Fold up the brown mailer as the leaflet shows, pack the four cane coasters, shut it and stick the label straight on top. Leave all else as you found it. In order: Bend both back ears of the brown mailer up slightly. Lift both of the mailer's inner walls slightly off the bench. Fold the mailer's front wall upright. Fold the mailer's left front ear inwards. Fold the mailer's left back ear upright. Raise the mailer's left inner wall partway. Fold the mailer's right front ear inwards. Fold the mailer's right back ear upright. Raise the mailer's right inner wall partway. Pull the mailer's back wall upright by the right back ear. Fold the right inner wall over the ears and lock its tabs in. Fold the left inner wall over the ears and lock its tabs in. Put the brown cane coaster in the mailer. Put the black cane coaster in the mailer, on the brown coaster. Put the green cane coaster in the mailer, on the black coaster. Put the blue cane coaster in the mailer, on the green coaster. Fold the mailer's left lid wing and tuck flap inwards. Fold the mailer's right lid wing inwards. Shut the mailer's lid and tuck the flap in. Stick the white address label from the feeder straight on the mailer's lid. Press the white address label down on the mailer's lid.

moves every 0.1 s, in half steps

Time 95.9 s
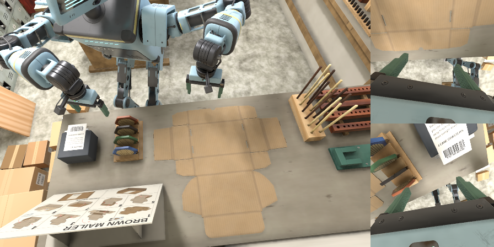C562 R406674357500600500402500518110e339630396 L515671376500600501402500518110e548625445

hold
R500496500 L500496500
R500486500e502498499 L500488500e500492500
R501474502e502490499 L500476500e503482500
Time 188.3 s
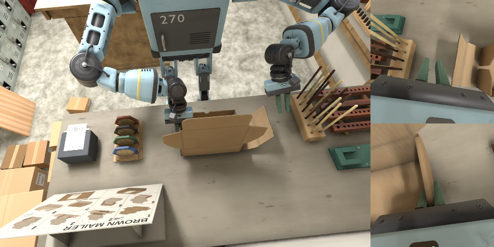C562 R492700340504583445400500492009e416631372 L591673355525580446403525492016e637622433

L500502500
L487514490501502507500
L466538474499504518500
L463562470499504518500
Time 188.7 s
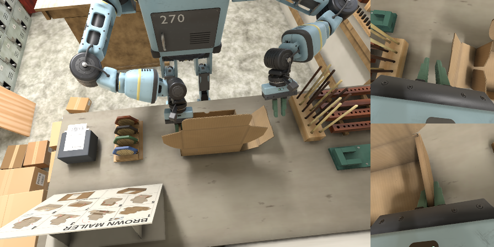C562 R492700340504583445400500492009e416631373 L587678352517582445402516493016e636624432

L480582485
L478562495499502511504
L451508493498502522500
L436466490498500530512
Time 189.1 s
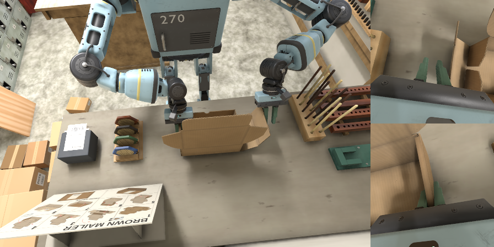C562 R492700340504584445400500492009e415631372 L579686350506582444400504494027e634629430

L442458492500500531500e501486492
L455470495500500531515
L460488499498500530500
L460502499499500527516
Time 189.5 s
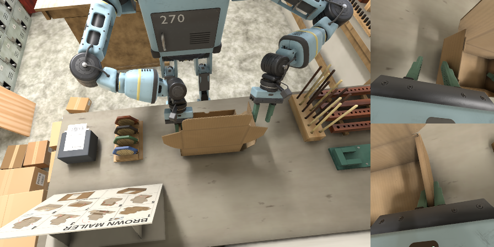C562 R492700340504584445400500492009e416631372 L569681349488581443402481494052e634628429

L458510498500502526500
L459518500500502526521
L464528500500500526500
L469532500499500524500
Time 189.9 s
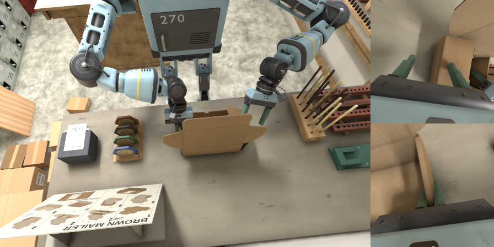C562 R492700340505584445400500492009e415631372 L561684348473577442407463494080e633631430

L472530500499502521500
L474524500501502517485
L476516502501502514500
L478508502502502509474
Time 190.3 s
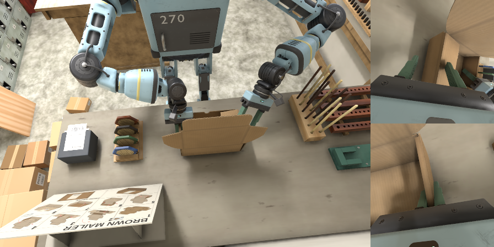C562 R492700340505584446400500492009e415631372 L555686348462571441414450495059e632634431

L481502502501500504500
L480500501501500502500
L473500501501502502500
L470500498501502502503
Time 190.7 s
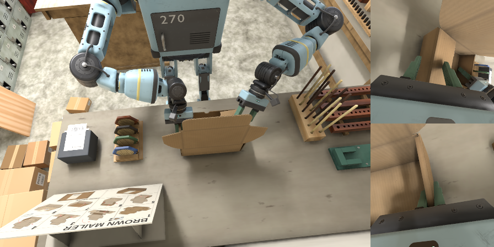C562 R492700340505584446400500492009e415631372 L550686348459570441415447495052e631636429

L473504499500500500500
L479506496499500493500e485508479
L488514492501500482500
L494518487503500472495
